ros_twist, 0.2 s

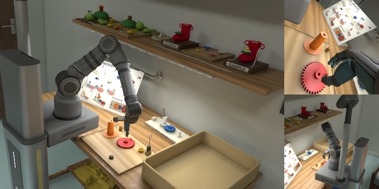R 255 -221 83, 0 0 -100, 69 73 0, 35, tips 12 16 105, 20 63 106, 5 63 105. Base. Camera -587 -1003 811, 70 59 -41, 67 -73 10

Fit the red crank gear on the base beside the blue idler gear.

twist: {linear: {x: 0.007, y: 0.005, z: -0.071}, angular: {x: 0.03, y: 0.03, z: 0.04}}
gripper: {position: 0.036}
thumb: {thumb_x: 0.000, thumb_y: -0.005, thumb_z: 0.000}
index: {index_x: 0.000, index_y: 0.000, index_z: 0.000}
middle: {middle_x: 0.000, middle_y: 0.000, middle_z: 0.000}
cmd_vel: {linear: {x: 0.000, y: 0.000}, angular: {z: 0.00}}
